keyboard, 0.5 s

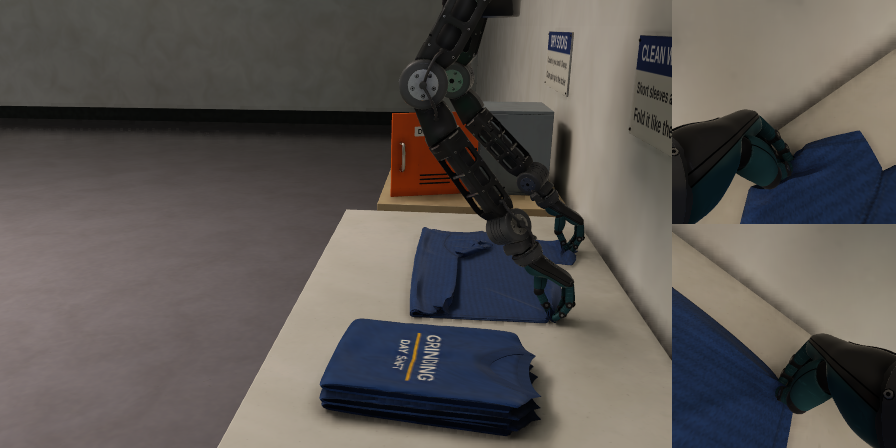R 472 603 1403, 0 100 0, 99 0 -15, 0, tips 17 46 121, 19 60 125, 4 56 125, -12 53 122. L 653 600 1853, 1 100 -1, -99 1 16, 0, tips 17 -47 121, 22 -60 126, 4 -55 124, -12 -52 122. Base. Camera 1419, 0 27 96, 100 0 0

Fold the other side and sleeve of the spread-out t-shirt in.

R> a3 r15 w2 thumb 0 1 -1 middle -1 -1 1 L> a12 r48 w1 q1
